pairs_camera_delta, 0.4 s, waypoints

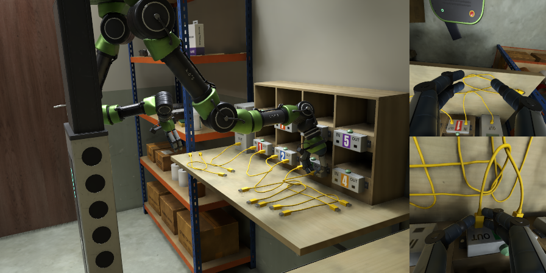R 420 135 1398, 9 89 44, -57 -32 76, 12, tips 0 -13 143, 12 15 145, -12 16 146. L -135 47 1652, 29 90 33, -42 -19 89, 46, tips 0 32 145, 12 -32 146, -12 -31 146. Base. Camera 1402, -5 -97 -23

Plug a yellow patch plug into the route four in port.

R: position x=-6 y=-6 z=-3 rotation rx=+0.1 ry=+1.1 rz=+0.2 grip=+35 thumb thumb_x=+0 thumb_y=-19 thumb_z=+2 index index_x=+0 index_y=+16 index_z=+1 middle middle_x=+0 middle_y=+15 middle_z=+1 | L: position x=+0 y=+0 z=+0 grip=+1 thumb thumb_x=+0 thumb_y=+1 thumb_z=+0 middle middle_x=+0 middle_y=+0 middle_z=+0 | base forward=+0 left=+0 turn_left=+0.0
